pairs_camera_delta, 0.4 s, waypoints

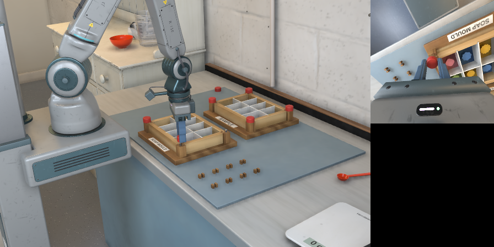R -11 39 1556, 6 92 39, -18 -38 91, 26. Base. Camera 742, -5 -92 -39

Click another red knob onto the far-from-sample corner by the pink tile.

position x=-3 y=+4 z=+3 rotation rx=+0.0 ry=+0.0 rz=+0.0 grip=-10 | base forward=+0 left=+0 turn_left=+0.0
